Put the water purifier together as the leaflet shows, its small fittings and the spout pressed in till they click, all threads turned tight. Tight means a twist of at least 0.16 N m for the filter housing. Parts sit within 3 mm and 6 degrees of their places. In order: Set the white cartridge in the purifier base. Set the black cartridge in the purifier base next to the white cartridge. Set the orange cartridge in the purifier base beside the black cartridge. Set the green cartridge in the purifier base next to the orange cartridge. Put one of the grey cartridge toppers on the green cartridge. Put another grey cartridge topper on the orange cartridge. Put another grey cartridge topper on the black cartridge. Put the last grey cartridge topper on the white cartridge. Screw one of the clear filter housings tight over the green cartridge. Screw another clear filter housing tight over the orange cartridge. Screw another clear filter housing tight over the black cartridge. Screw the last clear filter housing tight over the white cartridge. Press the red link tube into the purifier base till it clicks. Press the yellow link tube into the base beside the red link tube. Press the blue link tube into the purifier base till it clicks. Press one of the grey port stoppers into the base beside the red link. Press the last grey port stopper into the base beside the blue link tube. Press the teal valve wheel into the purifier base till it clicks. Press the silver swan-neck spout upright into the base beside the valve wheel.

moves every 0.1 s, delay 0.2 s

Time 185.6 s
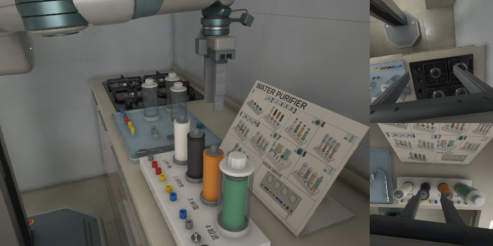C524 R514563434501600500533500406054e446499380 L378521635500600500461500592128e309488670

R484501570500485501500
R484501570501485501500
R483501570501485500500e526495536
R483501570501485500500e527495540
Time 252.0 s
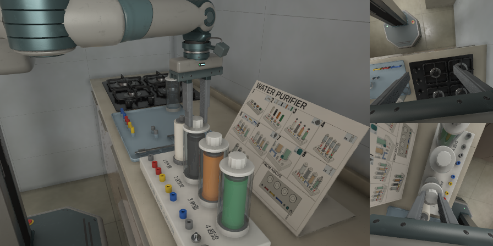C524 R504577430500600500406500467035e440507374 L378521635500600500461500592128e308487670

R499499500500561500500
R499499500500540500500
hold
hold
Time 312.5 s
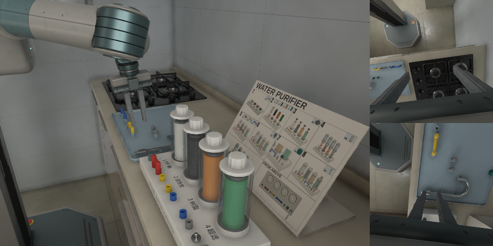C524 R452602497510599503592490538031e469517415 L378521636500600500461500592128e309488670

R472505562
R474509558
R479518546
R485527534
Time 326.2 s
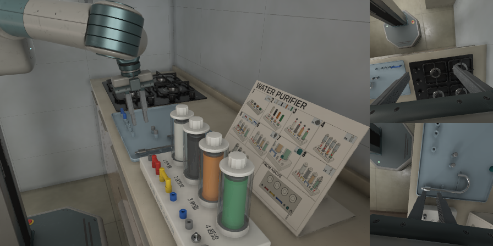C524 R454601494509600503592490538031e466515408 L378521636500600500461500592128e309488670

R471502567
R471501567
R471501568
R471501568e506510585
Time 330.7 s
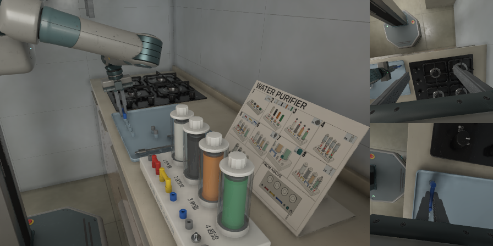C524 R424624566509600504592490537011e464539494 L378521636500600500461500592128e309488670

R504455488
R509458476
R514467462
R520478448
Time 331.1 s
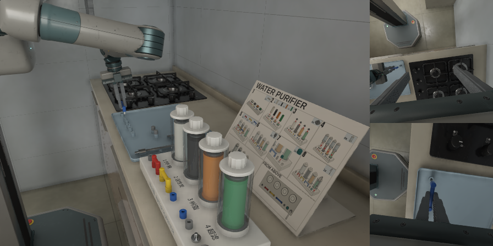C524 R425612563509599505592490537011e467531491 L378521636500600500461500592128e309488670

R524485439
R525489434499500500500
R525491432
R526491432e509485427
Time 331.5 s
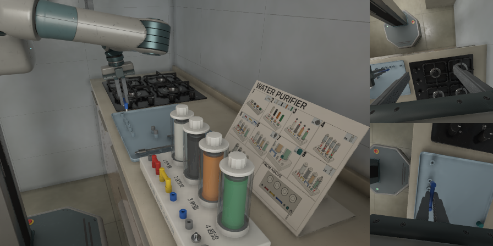C524 R432606546509599505592490537011e473526473 L378521636500600500461500592128e309488670

R526491432e505484423
R526491431e500483420
R526492431e495483418
R527492431
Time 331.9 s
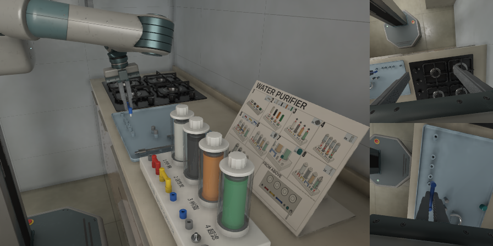C524 R441603524509599504592490537011e476521449 L378521636500600500461500592128e309488670

R526492431
R526492432
R526492431e471485417
R526492431e466484420
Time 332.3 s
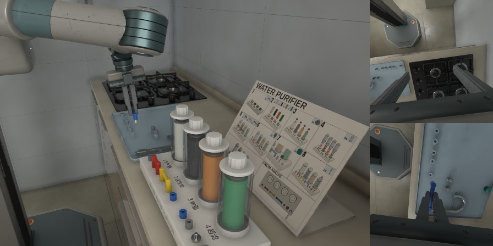C524 R450600500509599504592490537011e471517422 L378521636500600500461500592128e309488670

R526492431e461484423
R526492432e457486427
R526491432e453488432
R526491432e450490436
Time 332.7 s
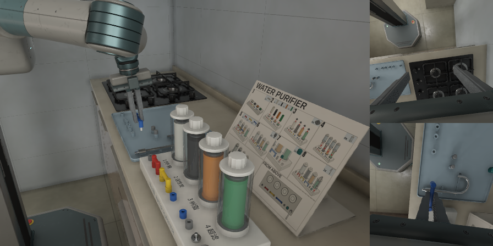C524 R459598479509599504592490537011e459512396 L378521635500600500461500592128e309488670

R526491432e448492441
R526492432e448493447
R526492432
R526492432
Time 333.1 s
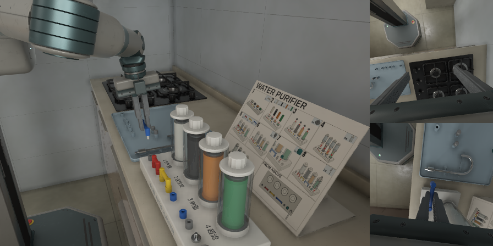C524 R468596457509599504592490537011e443509376 L378521635500600500461500592128e309488670

R526492432
R526491432
R526491432
R526491432
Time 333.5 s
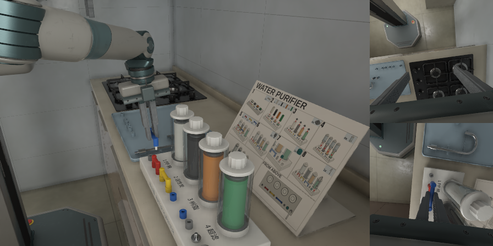C524 R476593436509600504592490537011e427508364 L378521635500600500461500592128e309488670

R526492432
R526492432
R525494434
R522500441
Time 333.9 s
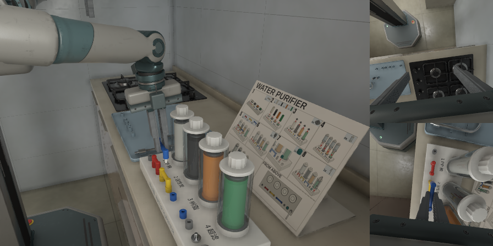C524 R485591414509600505592490537011e416508358 L378521635500600500461500592128e309488670

R518508451
R512523466
R508535478
R504538489
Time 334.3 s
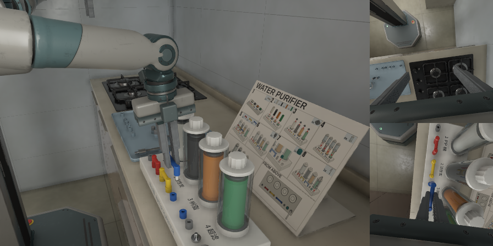C524 R491595399509600505592490537011e412508356 L378521635500600500461500592128e309488670

R502533495
R499522498
hold
hold
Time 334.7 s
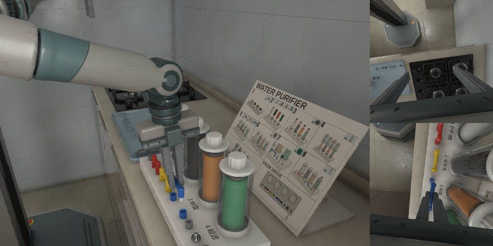C524 R492605397509600504592490537011e414509357 L379521635500600500461500592128e309488670

R499500500
hold
hold
R501503501
R502507503500499500500
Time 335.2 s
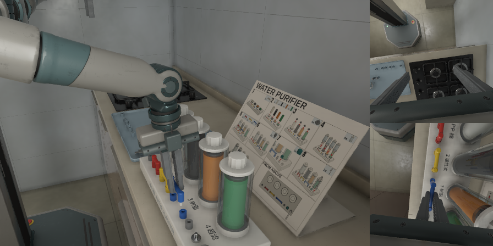C524 R492606397509599504592490537011e415509357 L378521635500600500461500592128e309488670

R502509503
R501510502
R500508500
R499506500
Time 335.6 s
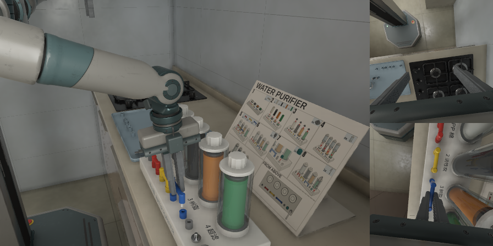C524 R492608398509600504592490538011e417509358 L378521635500600500461500592128e309488670

R499505500
R499504500
R499504500
R499504500
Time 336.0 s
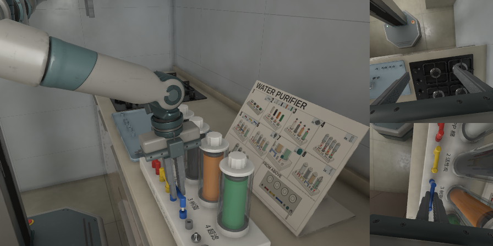C524 R492610398509600504592490538011e417510359 L378521635500600500461500592128e309488670

hold
hold
R499500500
hold
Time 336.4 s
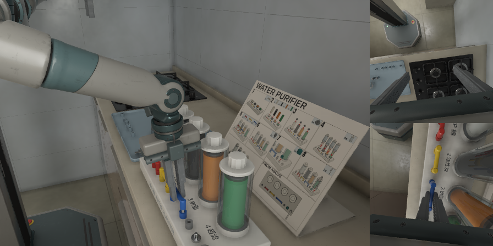C524 R493612398509599504592490538011e418510359 L379521635500600500461500592128e309488670

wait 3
R499499501
hold
hold
R498499501
hold
hold
R499502501
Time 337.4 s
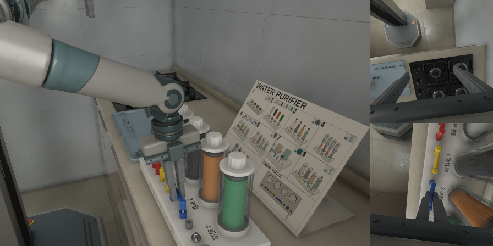C524 R493612398509599504592490538011e418510359 L379521635500600500461500592128e309488670

R499506501
R499510501
R499512501
R499513501
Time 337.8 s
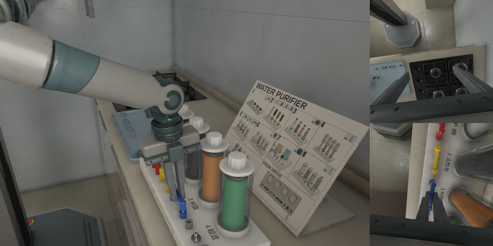C524 R493614398509599504592490538011e418510359 L378521635500600500461500592128e309488670

R498515501
R498516501500500501500
R498515501
hold
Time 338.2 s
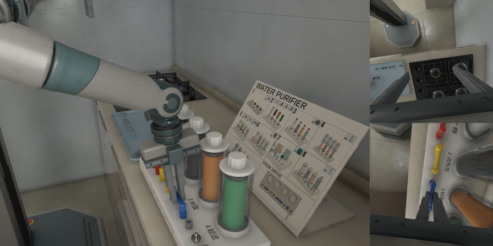C524 R493614398510599504592489538011e419510359 L378521636500600500462500592128e309488670

hold
R498510501
R498505501
R498501501
R498497501
R499496502
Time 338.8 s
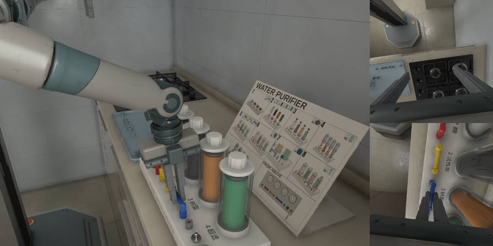C524 R493614398510599503592489538011e419510359 L378521636500600500461500592128e309488670

hold
R499496502
hold
hold
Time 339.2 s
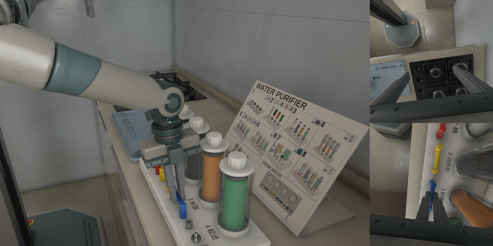C524 R493614398509600503592490538011e419510359 L379521635500600500461500592128e309488670

R499496502500500500514
hold
hold
hold
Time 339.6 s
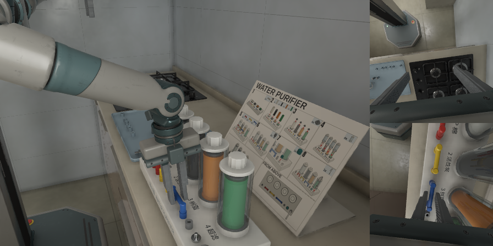C524 R493614398509600503592490538025e419510359 L378521635500600500461500592128e309488670

hold
hold
hold
R499487500
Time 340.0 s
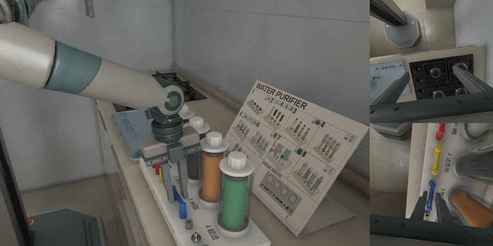C524 R493614398509600503592490538025e419510359 L378521635500600500461500592128e309488670

R498475502
R496463506
R492460513500500500508
R486466526500499501500
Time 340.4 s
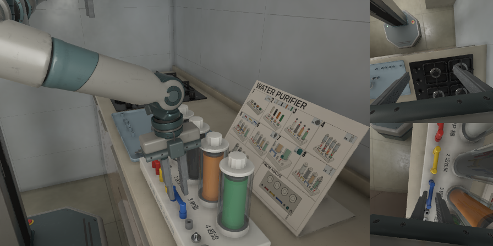C524 R492608399509599503592490538025e417509358 L379521635500600500461500592128e309488670

R479476540500497501500
R473488553500496502500
R470495561500494502500
R468500565500494502500
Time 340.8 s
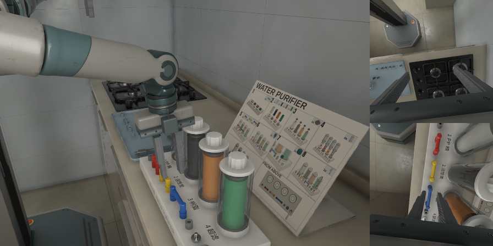C524 R487599409509600503591491540033e416508358 L378521635500600500461500592128e309488670

R469501568500493502500
R470501569500493502500
R472501570499493502500e543505526
R475502570499493502500e548505533
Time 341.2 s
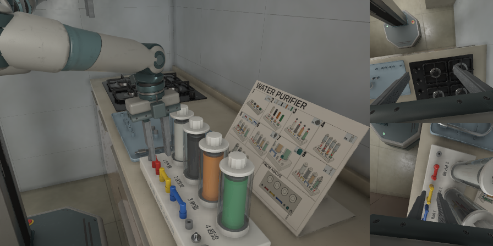C524 R477599433506600503588493547033e424510362 L378521635500600500461500592128e309488670

R477502571499493502500e552505539
R480502572500493502500e554506546
R482502573500493502500
R485501573500493502500
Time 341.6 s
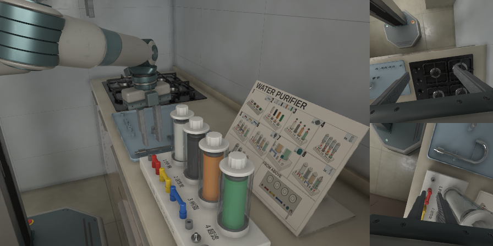C524 R470600453504600502585495553033e440512374 L378521635500600500461500592128e309488670

R488501573499493501500
R491502574499493501500
R493502574499493501500e546509571
R495503574500493502500e541507574
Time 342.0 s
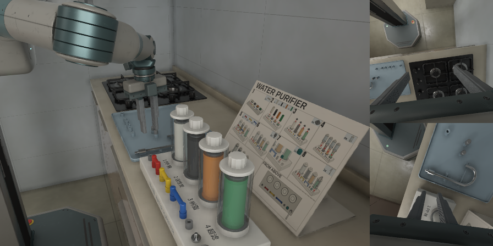C524 R467601479502600501580497560033e457515393 L378521635500600500461500592128e309488670

R497503573500494502500e536505576
R498505571500494502500
R500507568500495501500
R500516556500496500500
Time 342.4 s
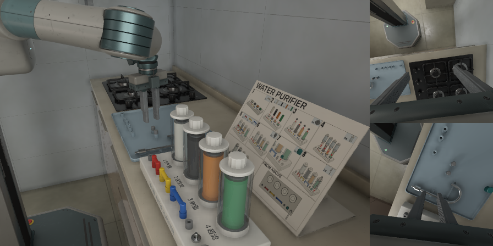C524 R466602500500600500576500565033e469517417 L378521636500600500461500592128e309488670

R500525542
R500530525
R500529513
R500521505501500500500
